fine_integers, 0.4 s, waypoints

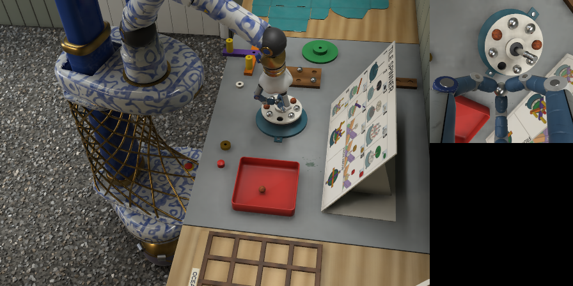R 540 -29 123, 1 16 -99, 92 39 7, 15, tips 0 -16 131, 14 7 131, -14 8 131. Base. Camera 983 -1106 1228, -36 58 -73, 89 46 -7
53983,-2938,12270,-16765,-25497,-2155,1503,0,-1566,13133,1365,695,13149,-1352,771,13138,0,0,0

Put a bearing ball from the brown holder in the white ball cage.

54186,-1808,6167,-16720,-25392,-2474,5,0,-1265,12943,737,345,12756,-708,451,12749,8,0,0
